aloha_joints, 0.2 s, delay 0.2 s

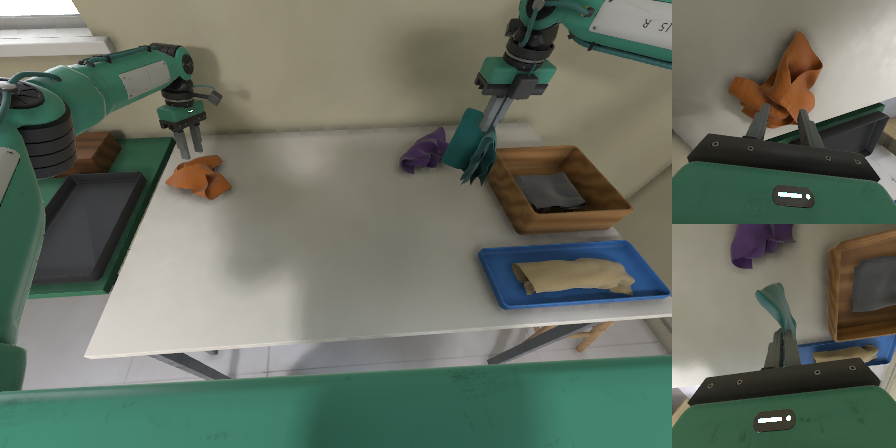R joints 115 52 -112 92 -73 86 36, 625 -343 234, 0 3 -100, 1 -100 -3, 4. L joints 94 21 -119 35 113 -94 -99, 758 353 87, -28 9 -96, -91 31 29, 41. Torso joints 570. Head -3 53. Camera 131 -3 572, 60 -3 -80, -5 -100 0
[1.634, 0.369, -2.086, 0.607, 1.972, -1.635, -1.719, 0.38, 2.014, 0.904, -1.963, 1.597, -1.281, 1.508, 0.622, 0.03, 0.570, -0.049, 0.923]

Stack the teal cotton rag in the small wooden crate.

[1.634, 0.368, -2.085, 0.606, 1.972, -1.636, -1.720, 0.38, 2.022, 1.037, -1.968, 1.489, -1.274, 1.550, 0.402, 0.00, 0.570, -0.049, 0.923]
